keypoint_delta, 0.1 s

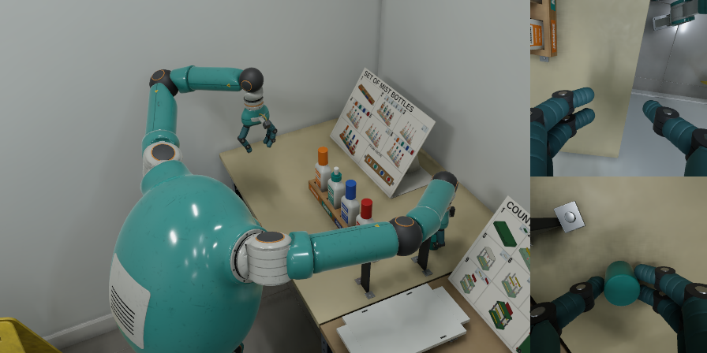R 415 1267 1202, 0 100 5, -11 -5 99, 28, tips 0 -22 146, 12 23 147, -12 23 147. L -103 1047 1447, 0 100 0, -89 0 -46, 47, tips 0 33 146, 12 -32 146, -12 -31 147. Base. Camera 2078, -5 63 77, 100 8 0

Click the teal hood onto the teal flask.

R500500500499498516502500484t500501500i500495500m500499500 L500500500496500498504500502t500500500i500499500m500500500 B500500500
